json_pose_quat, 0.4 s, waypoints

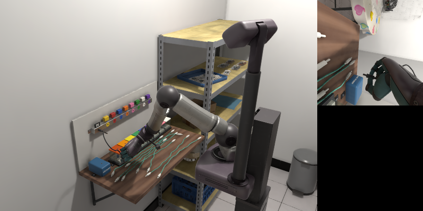R 555 206 969, 72 33 -61, -44 90 -3, 0, tips 17 37 106, 19 58 107, 7 45 62, -10 43 55, -22 42 50. Base. Camera -328 1153 1854, 51 -76 -41, -83 -56 0
{"arm": {"position": [0.555, 0.206, 0.969], "rotation": [0.434, -0.207, 0.873, 0.088], "gripper": 0.000, "thumb": [0.017, 0.037, 0.106], "index": [0.019, 0.058, 0.107], "middle": [0.007, 0.045, 0.062], "ring": [-0.010, 0.043, 0.055], "little": [-0.022, 0.042, 0.050]}, "base": [0.000, 0.000, 0.000]}

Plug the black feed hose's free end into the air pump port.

{"arm": {"position": [0.610, 0.234, 0.973], "rotation": [0.510, -0.037, 0.858, 0.048], "thumb": [0.020, 0.053, 0.097], "index": [0.022, 0.044, 0.099], "ring": [-0.010, 0.043, 0.056], "little": [-0.021, 0.041, 0.051]}}
